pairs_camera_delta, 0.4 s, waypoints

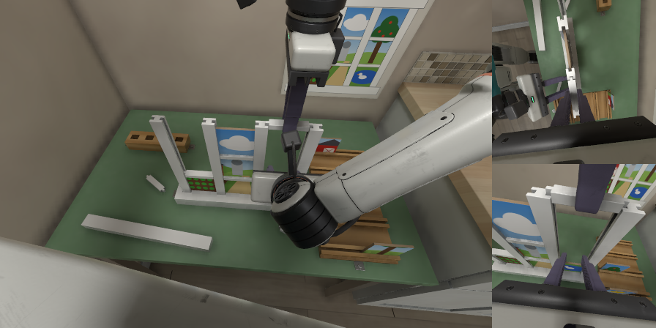R 82 19 506, 6 -16 99, 100 6 -5, 38. L 83 -80 404, 0 60 80, 8 -80 60, 17. Base. Head 13 53. Camera 1340, 0 -60 -80

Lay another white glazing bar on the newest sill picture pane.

L: position x=+0 y=+36 z=+48 grip=-17 | base forward=+0 left=+0 turn_left=+0.0 | head pan=-0.1 tilt=+0.0
